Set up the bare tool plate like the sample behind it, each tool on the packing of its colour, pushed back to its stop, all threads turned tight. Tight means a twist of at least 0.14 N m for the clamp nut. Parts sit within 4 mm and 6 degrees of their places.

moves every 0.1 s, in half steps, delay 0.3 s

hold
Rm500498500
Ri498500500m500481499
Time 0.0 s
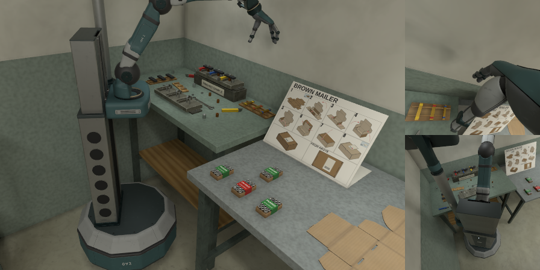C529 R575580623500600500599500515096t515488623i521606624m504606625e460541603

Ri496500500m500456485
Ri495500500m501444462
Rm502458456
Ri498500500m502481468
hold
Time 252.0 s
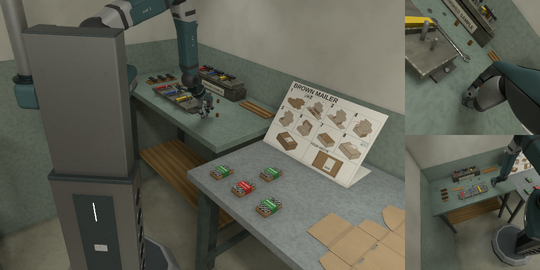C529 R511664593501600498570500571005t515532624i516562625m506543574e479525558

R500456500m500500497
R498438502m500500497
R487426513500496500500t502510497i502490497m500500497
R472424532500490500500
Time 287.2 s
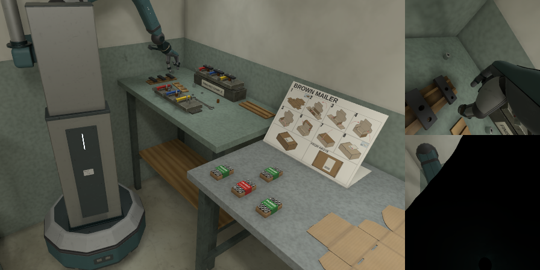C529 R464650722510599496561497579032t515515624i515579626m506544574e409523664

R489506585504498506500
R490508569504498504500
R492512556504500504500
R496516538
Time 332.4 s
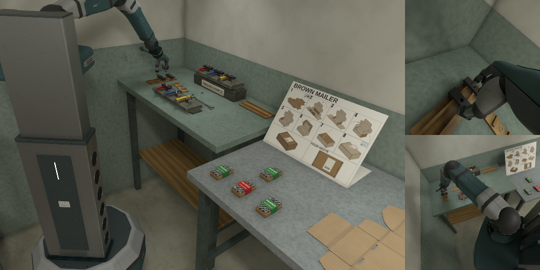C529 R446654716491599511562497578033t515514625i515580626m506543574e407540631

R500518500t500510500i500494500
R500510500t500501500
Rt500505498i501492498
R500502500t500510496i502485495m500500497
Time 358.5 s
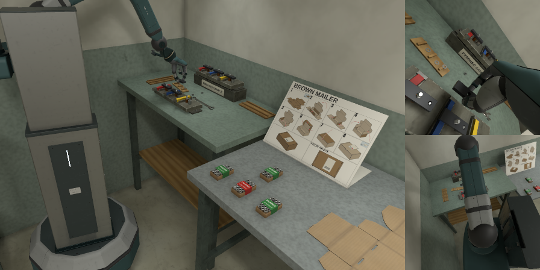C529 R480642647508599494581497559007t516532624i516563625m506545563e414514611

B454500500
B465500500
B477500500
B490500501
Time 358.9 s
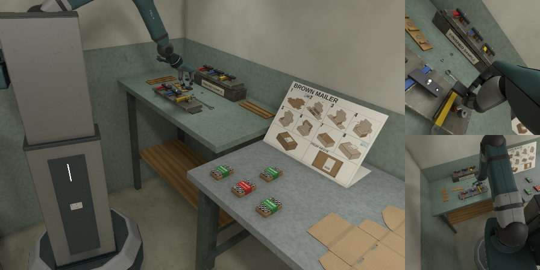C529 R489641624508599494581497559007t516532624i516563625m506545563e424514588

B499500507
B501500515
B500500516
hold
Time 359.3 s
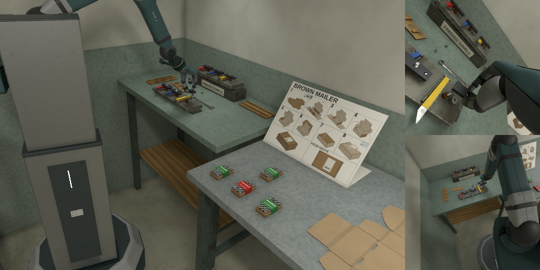C529 R492641616508599494580497559007t516532624i516563625m506545563e428514578

hold
hold
hold
hold
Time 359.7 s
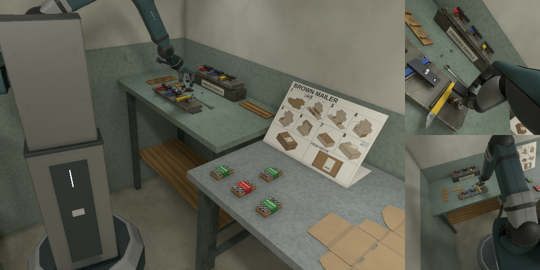C529 R489641621508599494578497562007t516532624i516563625m506545563e426514580

R500490500
R500484500
R500492498
R500504498
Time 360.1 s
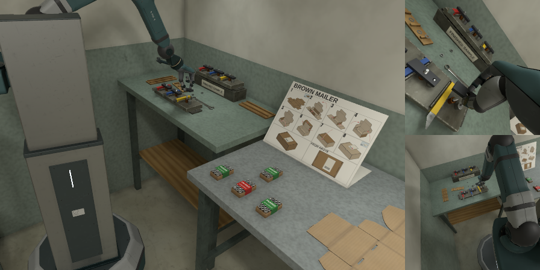C529 R489641621508599494579497562007t516532624i516563625m506545563e426514580

R502518498502502500500
R502526498
R500524498
R500516498
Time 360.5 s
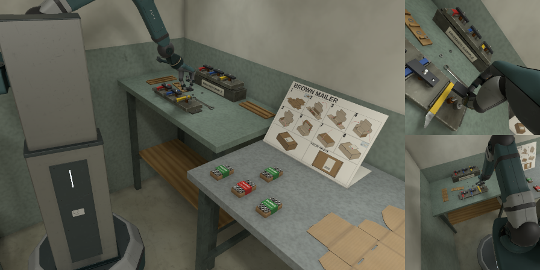C529 R489641621509599494579497562007t516532624i516563625m506545563e426513579

R500506500
hold
hold
hold
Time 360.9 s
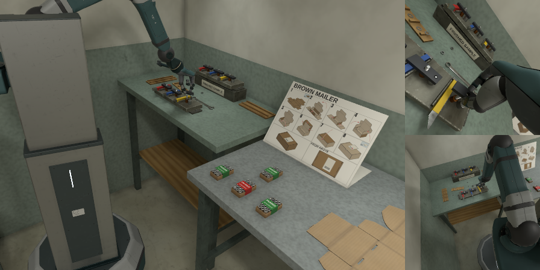C529 R490645620508600495579496561007t516532624i516563625m506545563e427517580

R496506502
R492512503
R494516504500500502500
R498512502
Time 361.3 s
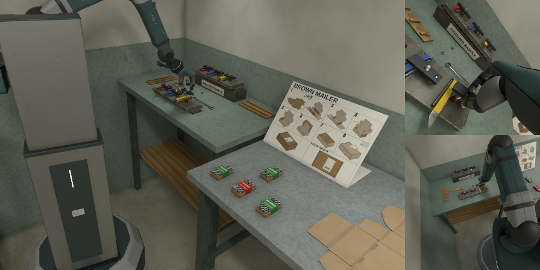C529 R489645620509600495579496561007t516532624i516563625m506545563e428517580

R500506500
hold
hold
hold
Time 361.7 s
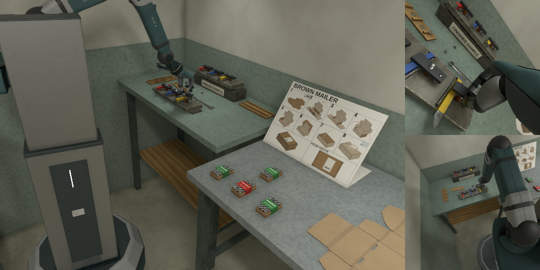C529 R488648621508600495579497561007t516532624i516563625m506545563e428519581

R500508500
R500516500502500498500
R500518500
R500514500
hold
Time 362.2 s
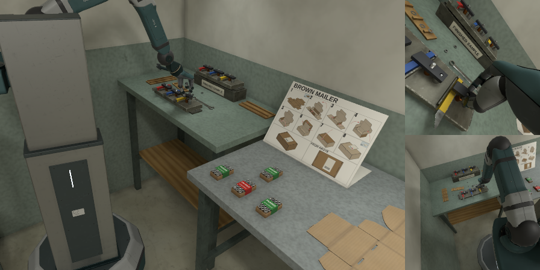C529 R488650621508600495579497561007t516532624i516563625m506545563e428520581

hold
hold
R500500500t502512497i501488497
Rt501505499i501496499
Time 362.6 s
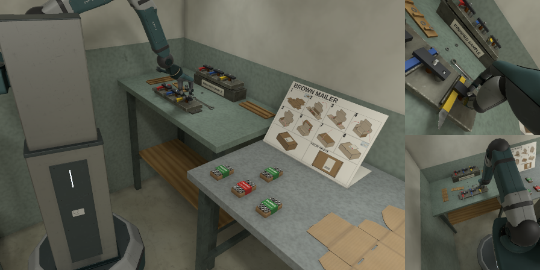C529 R488652621508600496579496561007t516532624i516563625m506545563e429522582

Rt500499500i500501500
Rt500497500i501503500
Rt500496500i500503500
hold
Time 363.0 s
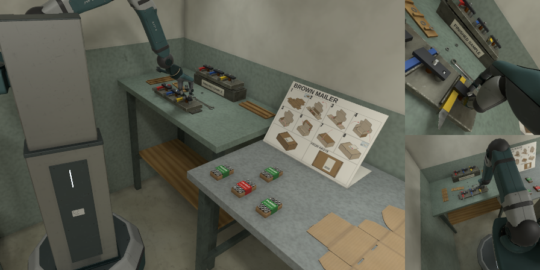C529 R489653621509600496579496561008t516531624i516564625m506545563e429522582

Rt500497500m500499502
Rm500499506
Rt499498500i499501500m500498507
Rm500499507
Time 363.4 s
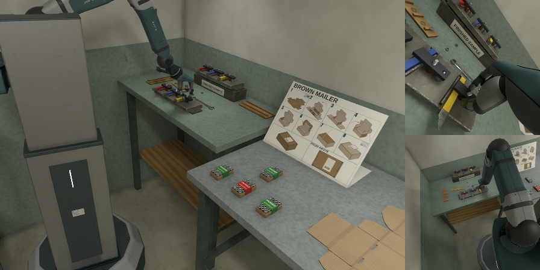C529 R488652621509600496579496561013t516527624i516567625m506544563e429522582

R500498500m500500503
R500490500t500499500m500500502
R500480502m500500502
R499474518502498500500
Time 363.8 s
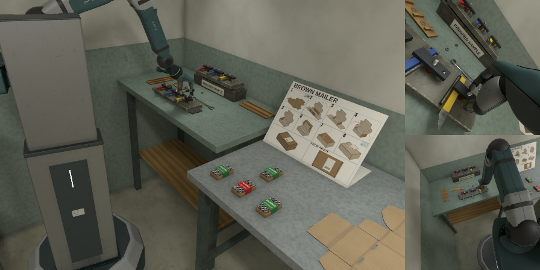C529 R488652621509600496579496561015t515526624i515568625m506542571e429522582

R495472540502496498500
R496480566504492496500m500501501
R495490586506490496500m500501501
R494496596508490497500m500501501
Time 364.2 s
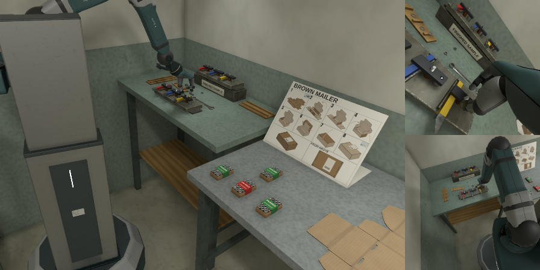C529 R488648624509600497579495562015t515525624i515569625m507542573e428520582

R494498600508490497500m500501501
R492500602508490495500
R492498602508490495500
R492500600508492497500
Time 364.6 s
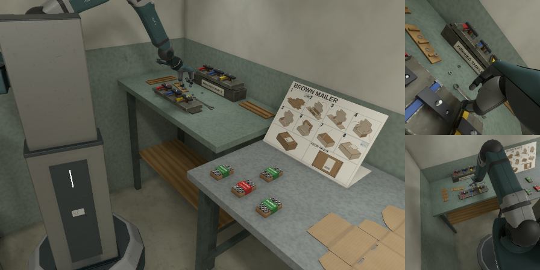C529 R488646642511599502574490567016t515525624i515569625m507543573e425522588

R494500596510492497500
R492502588508492497500
R493506576508494497500
R494518556506496498500
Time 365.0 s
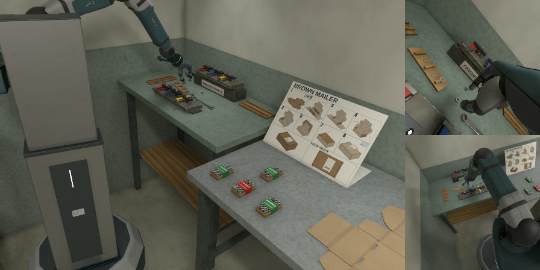C529 R487646663514599508569484571016t515525624i515568625m507544574e422529596

R496528534504498498500
R499528516
R500522506
R498512502
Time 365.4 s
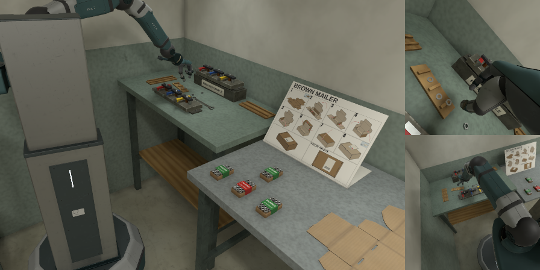C529 R486649677515598513566480573016t515525624i515568625m507544574e420538602

hold
R500500500500500500500
hold
Rt500504500i500496500
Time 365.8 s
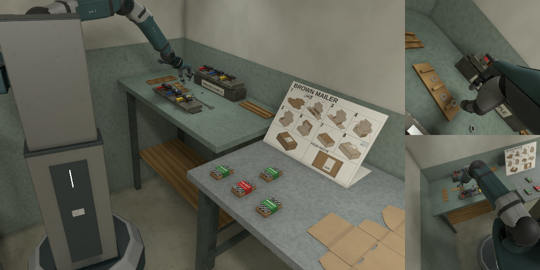C529 R486653679515598514565479573016t515525624i515568625m507544574e420543603

R500506502
R498514504t500504500i500495500
R498522506t500504500i500495500
R498528508500498500500t500504500i500495500
R499526508
R500522506t500501500i500499500
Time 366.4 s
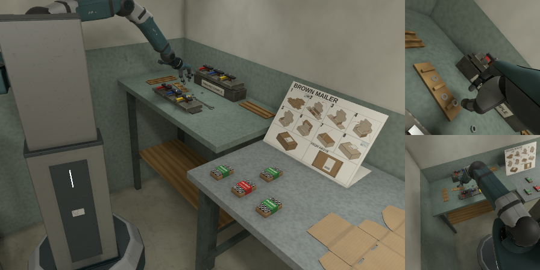C529 R485654679515598514565479573011t515529624i515565625m507544574e420545603

R500516502t500503499i501495499
R498512500t500502500i500499500
R494504500t500503500i501496499
R488500499t501508498i501492497m500500497
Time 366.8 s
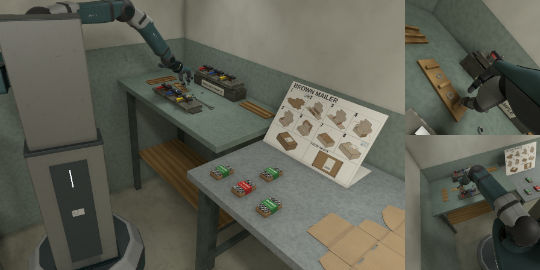C529 R485659681515598514565480573005t515532624i516560625m507544574e420551604

R490492499t502510497i502489496
R496484500t500497501i499504501m500500501
R500480500
R500482500
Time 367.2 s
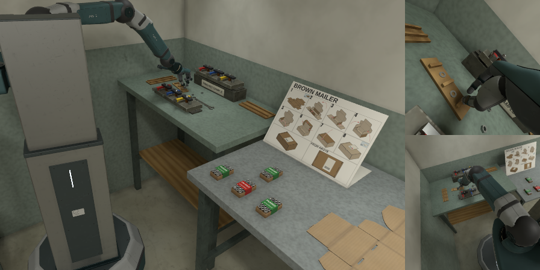C529 R484661681515598514565480573000t515537623i516555624m507544574e420551604

R500488500
hold
hold
hold
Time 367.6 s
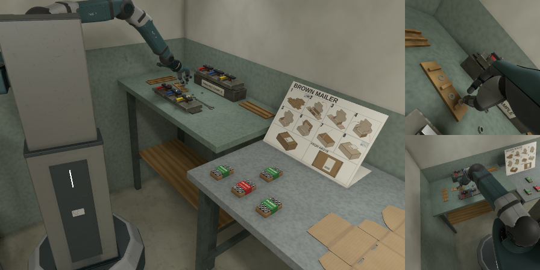C529 R484657681515598515565479574001t515535624i516558625m507544574e419547604

Ri500502501
Rt500490502i499513503
Rt500477503i498525503
Rt500463500i498532500
Rt500463497i500526498
Ri501521496
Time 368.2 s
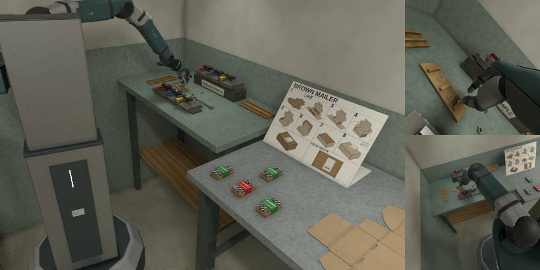C529 R484656681515598514565479574006t515532625i515563626m507544574e419547604

Ri501514496
hold
hold
Ri501504499
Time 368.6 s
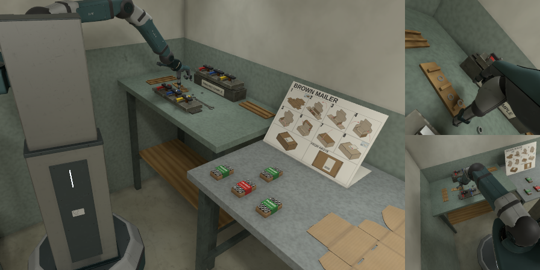C529 R484656681515598514565479574063t515492624i514597626m507544574e419547604

Rt500514501i500489500
R500496500t500515501
R500494500t500513499i500488497
R500490500t500509494i500489487
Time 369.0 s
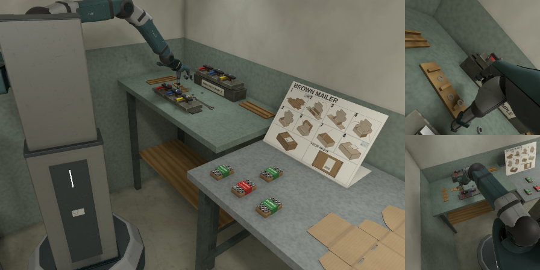C529 R484656681515598514565479574069t515489623i515602625m507544574e419547604

R500488500t501511487i501488483
R498488498t501511484i501490486
R498492498498500502500t501510487i502490493
R498500498496500506500t501511493i501490498
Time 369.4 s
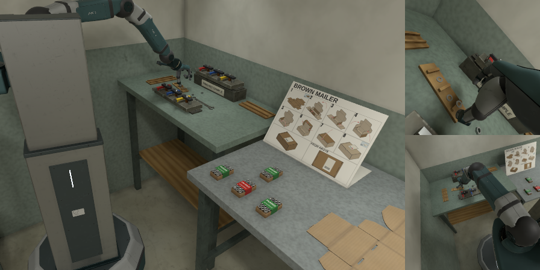C529 R484655681515598515565479574041t515507621i515583618m507544574e419546604

R498506498494500506500t501509498i501495500
R498510496494500506500t500504499i500495500
R498512496494502506500
R498514496494502506500i500497500
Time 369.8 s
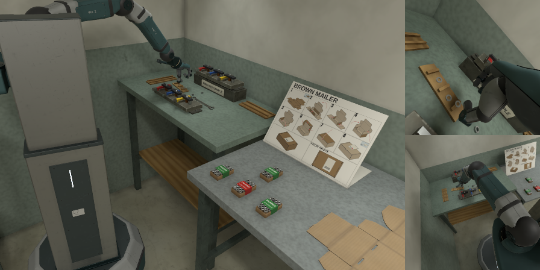C529 R483654680512598512565483574021t517521607i517570607m507544574e419544604

R498514496494500506500t500502500
R500514498496500506500t501503500
R500512498496500504500t501504500
R498512498496500504500t500501500i500498500m500500499
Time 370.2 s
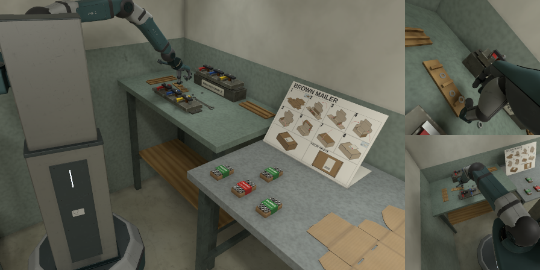C529 R483657679508599508566489574017t517523606i517567608m507544574e419546604

R498508498496500504500t500502499i501496498m500500498
R498508498498500504500t499500500i500499500m499500500
R500506498498502504500t500501500i500501500
R500506498m500500501
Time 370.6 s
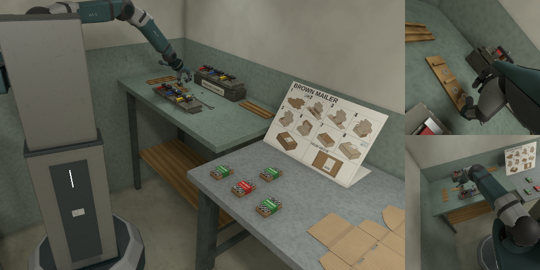C529 R482660678505600504566494574013t517527606i517566608m507544574e420549604

R500506498498500502500
R498504500
hold
R500500500
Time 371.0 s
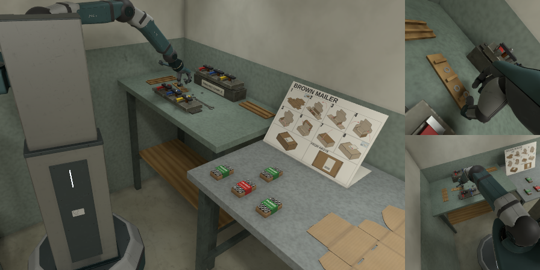C529 R482661678503600503567496574012t517528606i518566607m506544574e420551604

hold
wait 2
R502506502
R504512502
R502516500
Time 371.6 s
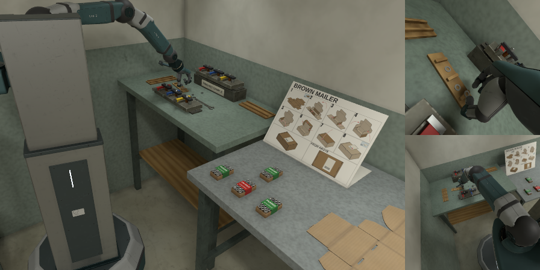C529 R482661678502600502567497574012t517528606i518566607m506544574e420551604

R500516500
R500512500
R500510500
hold
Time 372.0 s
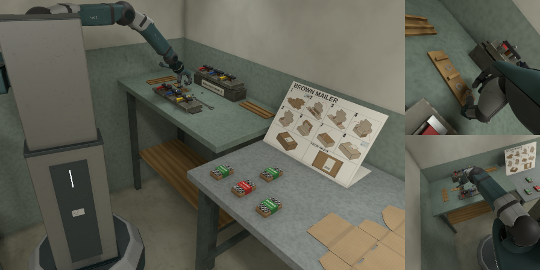C529 R483664678502600502567497574012t517528606i518566607m506544574e420554604

hold
hold
R500500500
R500502500
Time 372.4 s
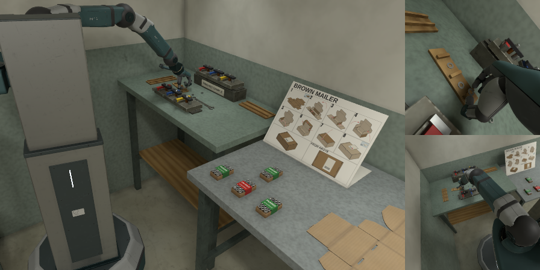C529 R483666678502600502567497574012t517528606i518566607m506544574e420556604

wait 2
R500502500
hold
Rt501500501
hold
Ri500501501
hold
R500504500498500500500t500499501
R500504500498500502500
R500504500498500502500
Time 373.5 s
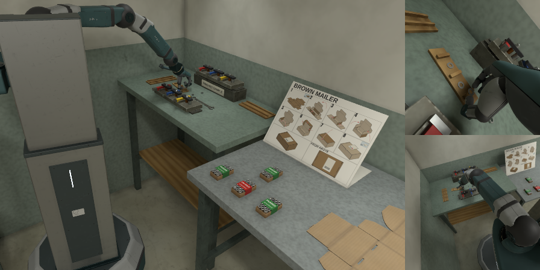C529 R483666678502600502567497574012t517528606i518566607m506544574e420556604

R500504500498500502500
R500504500496500502500i499500500
R500504500498500502500
hold
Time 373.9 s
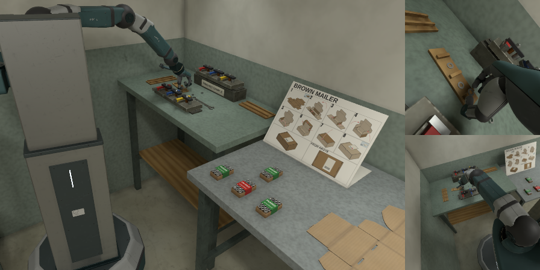C529 R483666678502600501567498574012t518528606i518566608m506544574e420557604

hold
Rt500505500i500496500
hold
Ri500495501
Ri500496501
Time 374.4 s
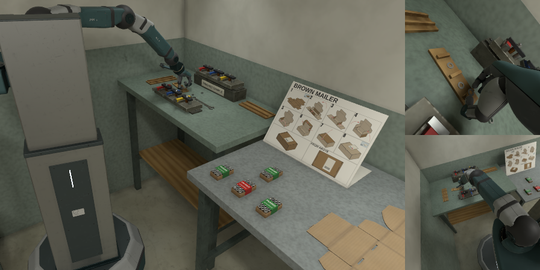C529 R483666678501600500567500574012t517528607i517566607m506544574e420558604

R498504498t500502500i500495500
Rt500498500i500495500
R498504498t500496500i500495500
Rt500499500i500499500
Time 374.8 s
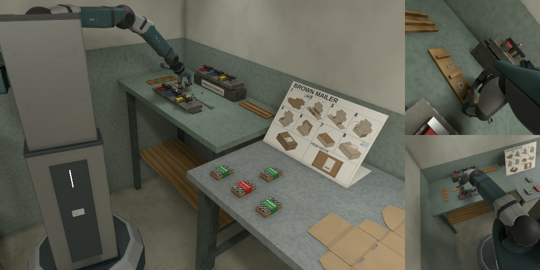C529 R483666679501600500567499574006t517532607i518562608m506544574e420558604

Rt501503499i501499499m500500499
Rt501505499i501498499m500500497
Ri500498499
Ri500497499m500500497
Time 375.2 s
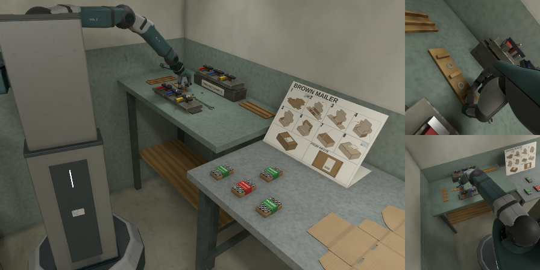C529 R483666678501600500567499574005t517530606i519557607m506544574e420557604

Rm500500497
Rm500500497
hold
Rt500503498m500500497
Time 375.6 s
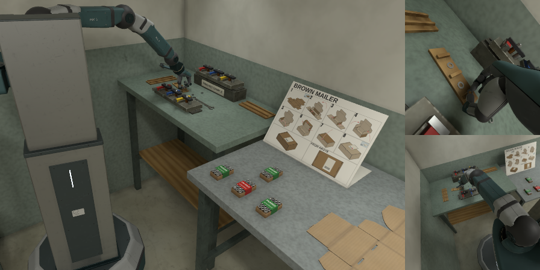C529 R483666678501600500567499574003t518533607i518558608m507544571e420557604

hold
R500498500
R500488500m500501498
R500470500
R498452498t500501499m500500499
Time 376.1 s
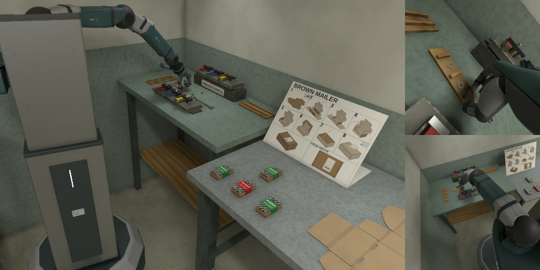C529 R483666678501600500567499574003t517533607i518558608m507544567e420557604

R489442489i500497498m500499501
R472440474m500499502
R452450459
R439472446498500502500m500500502
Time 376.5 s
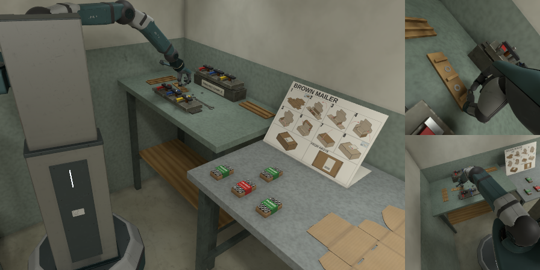C529 R483660678501600500567499574003t517533606i518558608m507545565e420551604

R436492442
R441500448498498502500
R451500457i501496498
R460500465i501497498m500500499
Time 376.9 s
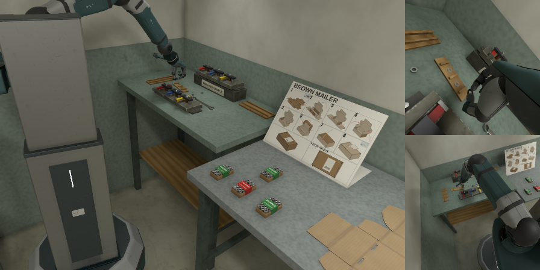C529 R474650670500600500567500574003t517533607i518558608m507544567e417532602

R472500474
R479502483m499500500
R489500489i500497499m500500501
hold
